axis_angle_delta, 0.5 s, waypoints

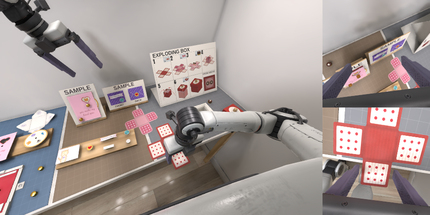R 299 -144 13, 1 0 -100, 12 -99 0, 86. L 672 164 264, 19 -33 -93, -22 -93 28, 128. Base. Head -16 48. Camera 145 -22 524, 64 -18 -74, -28 -96 0

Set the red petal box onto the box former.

right position: -0.2 0.0 -0.5; rotation: -0.19 0.91 0.37 0.1; gripper: 8.2
left position: 0.0 0.0 -0.1
